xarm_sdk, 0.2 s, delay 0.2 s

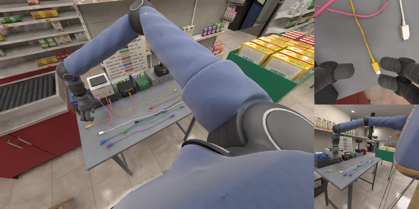R 772 46 99, 1 10 -100, -85 53 5, 36, tips 0 -30 159, 15 29 160, -15 29 160. Base. Head -36 50. Camera 121 -50 780, 52 -38 -77, -59 -81 0
arm.set_servo_cartesian([772.5, 46.0, 99.0, 177.4, 5.0, -122.3])
arm.set_gripper_position(203)
arm.move_thumb(0.0, -30.0, 158.7)
arm.move_index(15.2, 28.6, 160.1)
arm.move_middle(-15.2, 29.1, 160.0)
base.move(0.0, 0.0, 0.0)
head.move(-36.1, 49.7)

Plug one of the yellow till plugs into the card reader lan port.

arm.set_servo_cartesian([773.9, 90.5, 58.6, 179.5, 5.0, -102.8])
arm.move_thumb(0.0, -29.7, 159.1)
arm.move_index(15.2, 29.2, 160.5)
arm.move_middle(-15.2, 28.8, 159.8)
base.move(0.1, 0.1, 0.0)
